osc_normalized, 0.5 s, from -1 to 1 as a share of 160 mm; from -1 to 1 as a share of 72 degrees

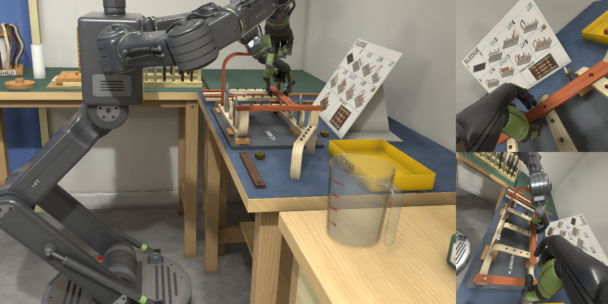R 444 -213 1063, 0 0 -100, 33 94 0, 24, tips 17 19 106, 16 74 107, 6 43 74, -10 41 66, -21 39 59. L 532 10 948, 5 0 -100, -100 0 -5, 36, tips 15 -21 125, 23 -73 126, 7 -73 126, -10 -40 66, -21 -39 60. Base. Camera 120 -1477 1264, 16 93 -33, 99 -16 4

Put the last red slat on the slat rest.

[0.000, 0.000, 0.000, 0.000, 0.000, 0.000, 0.50, 0.000, 0.000, 0.000, 0.000, 0.000, 0.000, 0.000, 0.000, 0.000, 0.000, 0.000, 0.000, 0.000, 0.000, 0.000, 0.001, 0.005, -0.001, 0.001, 0.001, 0.007, 0.85, 0.010, -0.091, -0.012, -0.002, 0.084, -0.012, -0.005, 0.072, -0.011, 0.000, 0.000, -0.007, 0.000, 0.000, -0.008, 0.000, 0.000, 0.000]
